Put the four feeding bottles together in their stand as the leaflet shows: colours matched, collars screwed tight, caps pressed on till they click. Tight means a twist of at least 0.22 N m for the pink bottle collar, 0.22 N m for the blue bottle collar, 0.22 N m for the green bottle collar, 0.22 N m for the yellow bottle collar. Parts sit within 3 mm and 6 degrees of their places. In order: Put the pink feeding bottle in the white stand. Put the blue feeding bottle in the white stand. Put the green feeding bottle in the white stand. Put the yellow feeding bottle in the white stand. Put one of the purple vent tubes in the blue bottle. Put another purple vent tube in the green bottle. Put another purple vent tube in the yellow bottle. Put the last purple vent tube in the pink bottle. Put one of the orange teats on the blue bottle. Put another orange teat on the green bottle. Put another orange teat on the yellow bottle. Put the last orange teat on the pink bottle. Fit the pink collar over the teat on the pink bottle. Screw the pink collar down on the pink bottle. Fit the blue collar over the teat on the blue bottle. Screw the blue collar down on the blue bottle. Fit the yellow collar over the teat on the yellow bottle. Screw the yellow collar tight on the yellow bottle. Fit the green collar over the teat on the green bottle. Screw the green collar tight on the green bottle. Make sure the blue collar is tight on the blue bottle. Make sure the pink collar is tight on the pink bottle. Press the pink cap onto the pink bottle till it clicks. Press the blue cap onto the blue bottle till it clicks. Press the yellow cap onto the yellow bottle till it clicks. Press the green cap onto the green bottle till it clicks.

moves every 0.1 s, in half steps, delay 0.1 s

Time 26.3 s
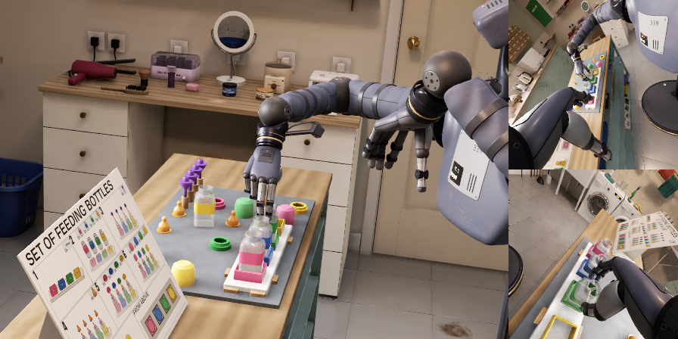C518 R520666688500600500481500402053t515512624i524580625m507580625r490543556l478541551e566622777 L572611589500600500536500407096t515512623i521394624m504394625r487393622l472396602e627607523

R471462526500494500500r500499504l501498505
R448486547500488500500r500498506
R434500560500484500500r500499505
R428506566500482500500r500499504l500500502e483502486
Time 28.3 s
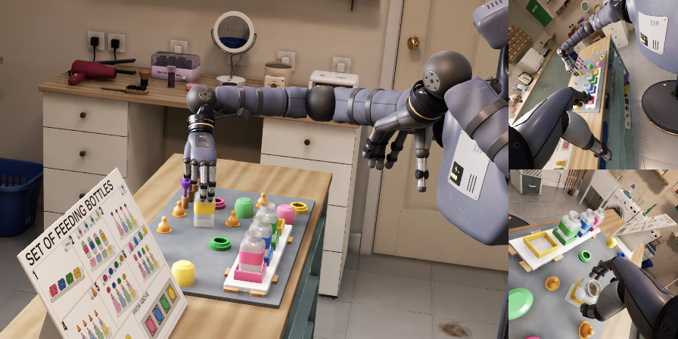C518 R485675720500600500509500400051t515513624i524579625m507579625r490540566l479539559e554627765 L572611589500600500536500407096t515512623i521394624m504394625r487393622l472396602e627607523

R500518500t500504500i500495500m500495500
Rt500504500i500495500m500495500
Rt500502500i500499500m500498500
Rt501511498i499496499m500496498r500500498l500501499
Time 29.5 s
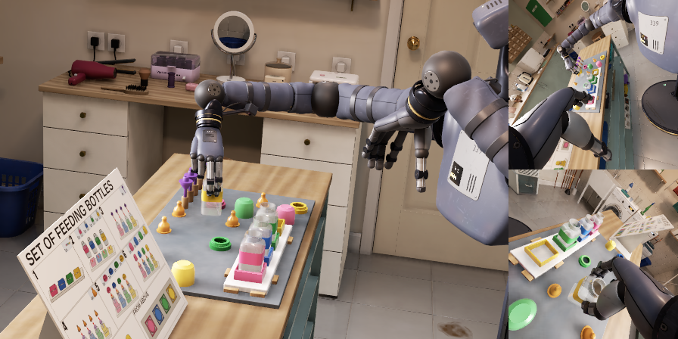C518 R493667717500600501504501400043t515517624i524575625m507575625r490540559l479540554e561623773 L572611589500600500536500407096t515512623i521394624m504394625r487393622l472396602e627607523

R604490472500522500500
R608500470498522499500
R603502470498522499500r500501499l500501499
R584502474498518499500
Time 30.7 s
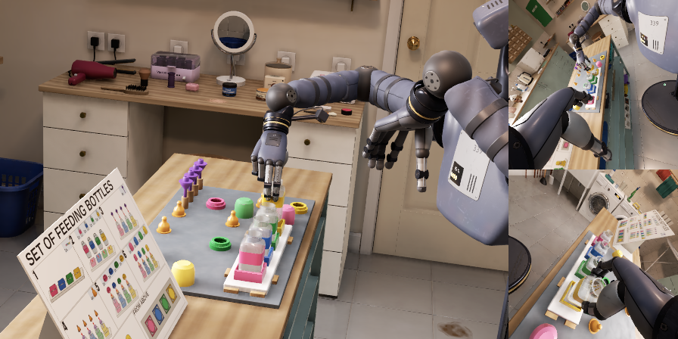C518 R525667709500600500481500402043t515517624i524575625m507575625r490542556l478542551e583616788 L572611589500600500536500407096t515512623i521394624m504394625r487393622l472396602e627607523

R498536499
R500532500
R500518500
R500506500
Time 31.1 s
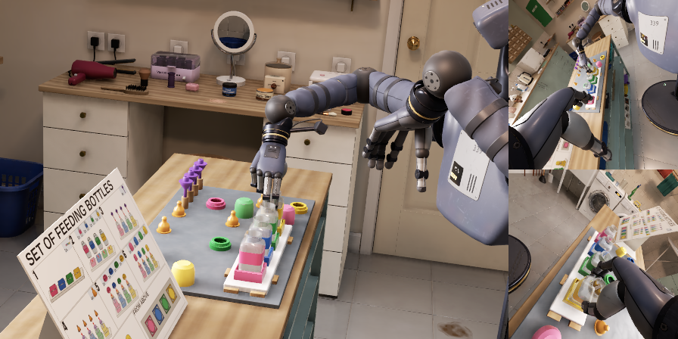C518 R524674709500600500480500402043t515517624i524575625m507575625r490542556l478542551e583617787 L572611589500600500536500407096t515512623i521394624m504394625r487393622l472396602e627607523

hold
hold
R500500500500498500500t501516497i499492499m499492498
Rt500506500i500497500m500497500
Rt500499500i500501500m500501500
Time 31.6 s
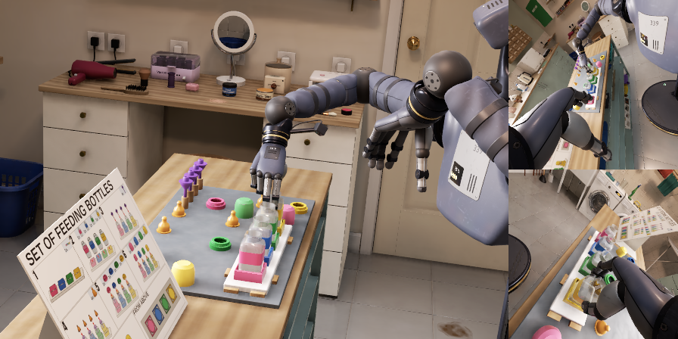C518 R524674708500600500481500402043t515517624i524575625m506575625r490542556l478542551e582617787 L572611589500600500536500407096t515512623i521394624m504394625r487393622l472396602e627607523

R502496501
R502480501t500499500i500502500m500502500
R500460500500502500500t500498500i500503500m500503500
R496444502t500493500i500507500m500507500r500499502l500499501
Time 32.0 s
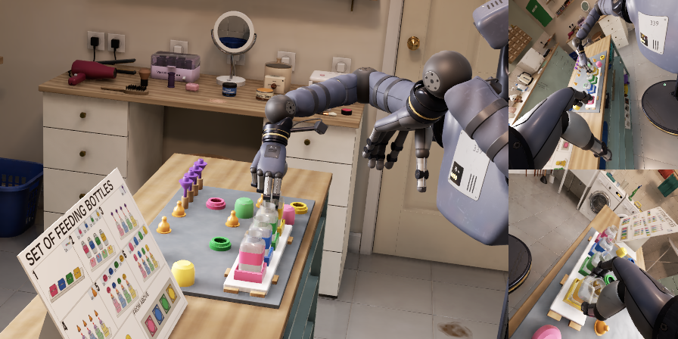C518 R525671709500600500481500402048t514515624i524577625m507578625r490542556l478542551e583617787 L572611589500600500536500407096t515512623i521394624m504394625r487393622l472396602e627607523

R493442507500504500500i500507500r500499504l501498503
R477460521500510500500m500504500l501497504
R463486535500516500500t501499500r500499506l501499505
R461504537500518500500
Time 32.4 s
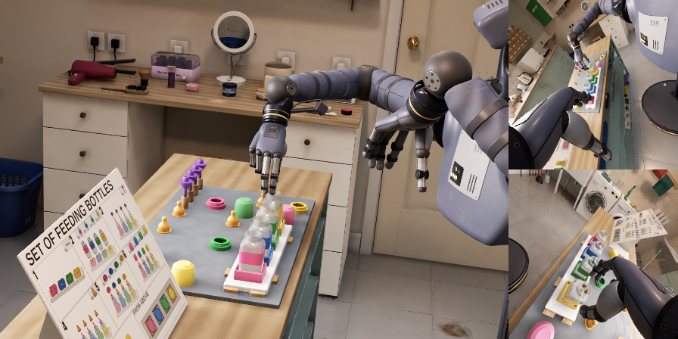C518 R521661712500600500475500403061t514509624i524584625m507584625r490541560l479539555e584616788 L572611589500600500536500407096t515512623i521394624m504394625r487393622l472396602e627607523

R470512531500514500500r500499505l500500503
R484508518500508500500r500500502
Rr500500502l500500502
hold
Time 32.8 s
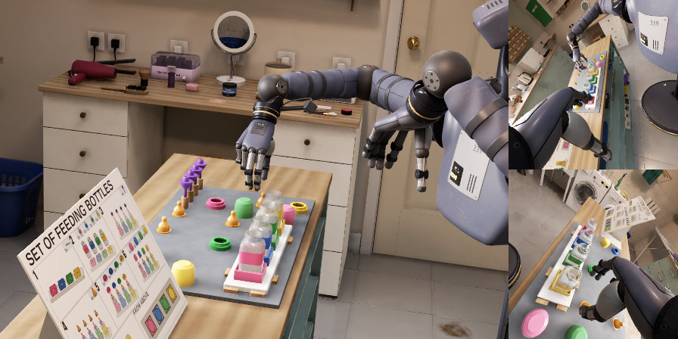C518 R515662717500600500467500406061t515509624i524585625m507584625r490540565l478539559e584616788 L572611589500600500536500407096t515512623i521394624m504394625r487393622l472396602e627607523

hold
hold
Rt500498501i499503501m499496499
Rt500492501i497510501m498482490
Rt500485500i494516500m499463469
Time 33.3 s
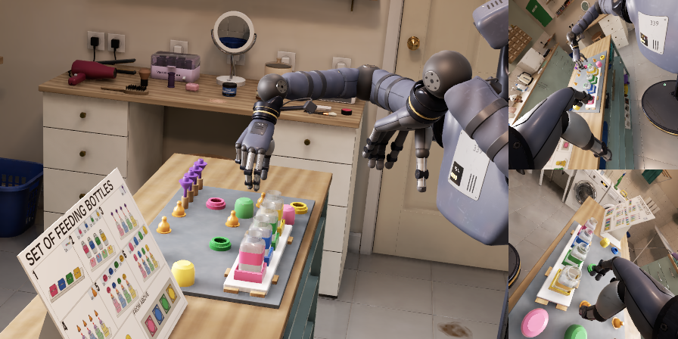C518 R515662717500600500467500406063t515505625i523590626m505576622r490540566l478539560e584616788 L572611589500600500536500407096t515512623i521394624m504394625r487393622l472396602e627607523

Rt500483498i494516498m500467460
Ri495509497m502483464
Rt500494498
Rm500499492
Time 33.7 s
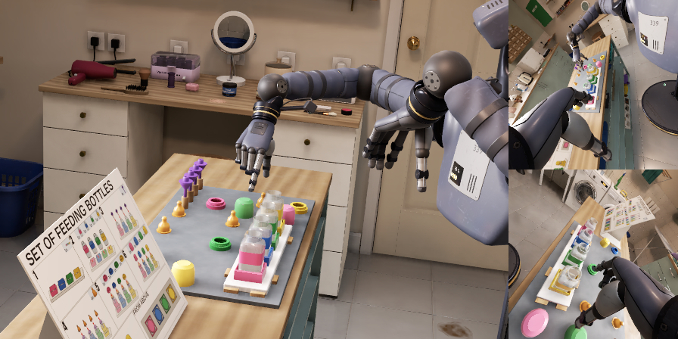C518 R516662717500600500467500406071t515489623i516605624m506544577r490540566l478539560e584616788 L572611589500600500536500407096t515512623i521394624m504394625r487393622l472396602e627607523

hold
Rm500500499
Rt500506502i499494502
R487502513500506500500t500516502i499483500
R468506531500514500500t500516499i500483497
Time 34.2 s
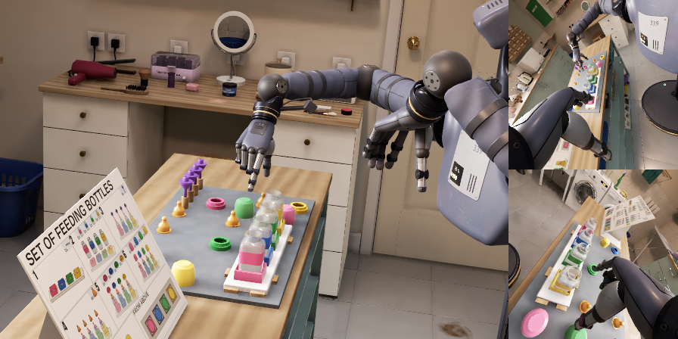C518 R515662718500600500466500406067t515491624i515601625m506544575r490540566l478539560e584616788 L572611589500600500536500407096t515512623i521394624m504394625r487393622l472396602e627607523

R447510549500522500500t500511496i500488492
R432514563500530500500t500508491i501488484
R425514571502534501500t501511484i501489487
R423514574502534501500t501511486i502490492
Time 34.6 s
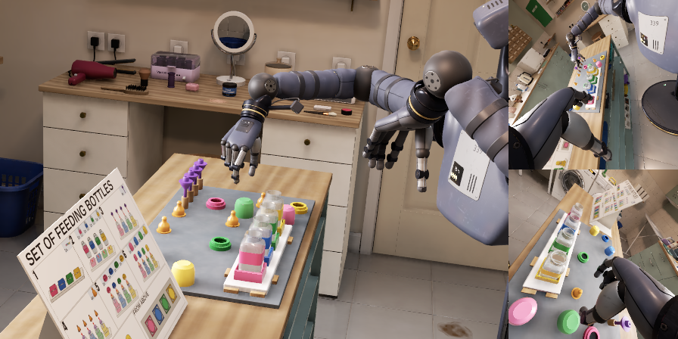C518 R503665729500600500449500414037t516509618i516578612m506544575r490540566l478539560e582617787 L572611589500600500536500407096t515512623i521394624m504394625r487393622l472396602e627607523

R423514574502532501500t500511491i501491498e477504492
R424514572502532501500t501510498i501495500
R424512572501534503500t501509500i500495500
R425516571501534503500t500499499i500498499m500500499r500500499
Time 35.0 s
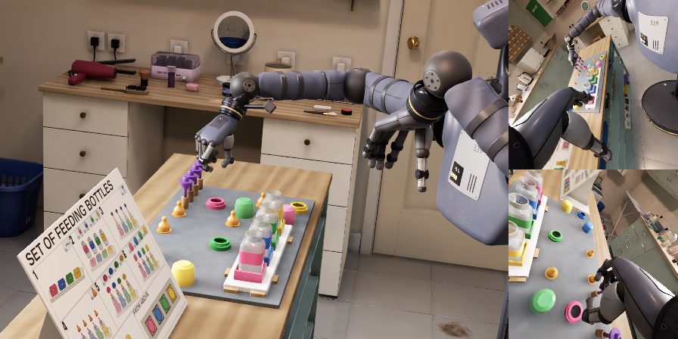C518 R486668746500600500429500429018t517523607i517569608m506544575r490540566l478539560e576618784 L572611589499600500536500407096t515512623i521394624m504394625r487393622l472396602e627607523

R437512559502528501500t499495500i500498500m500500499r500500499
R453508543502520501500t500501500m500499500r501500500
R473502523502512501500t500503500m500500501r500500501
R492500509t501504500i500499500
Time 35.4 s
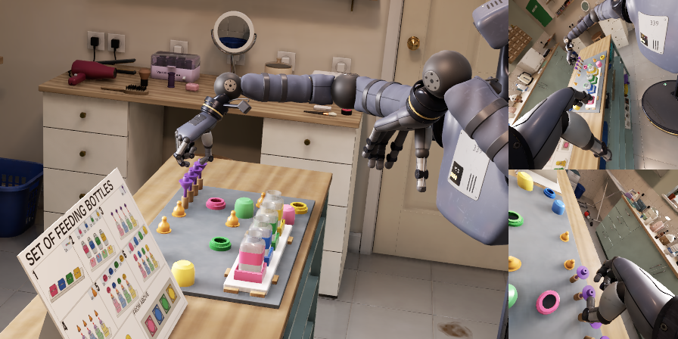C518 R473670757500600500417500444016t517524607i517567608m506543574r490540566l478539560e570621780 L572611589500600500536500407096t515512623i521394624m504394625r487393622l472396602e627607523

Rt500502499i500497499m500501500r499500500
Rt500506498i501493497m500500497r500500497l501500498
Rt500499500i500499500m499500500r500500499l501500500
R500510500t500500501i499503501m500500501r500500501
